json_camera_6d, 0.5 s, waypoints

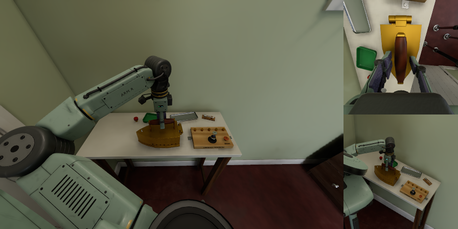R -47 32 542, 0 75 66, 12 65 -75, 44. Base. Camera 519, 0 -75 -66
{"arm": {"position": [-0.047, 0.032, 0.542], "rotation": [0.993, -0.077, 0.091, 0.119, 0.653, -0.748], "gripper": 0.044}, "base": [0.000, 0.000, 0.000]}

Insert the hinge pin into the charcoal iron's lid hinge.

{"arm": {"position": [-0.016, -0.020, 0.523], "rotation": [0.993, -0.074, 0.088, 0.115, 0.654, -0.748], "gripper": 0.031}, "base": [0.000, 0.000, 0.000]}
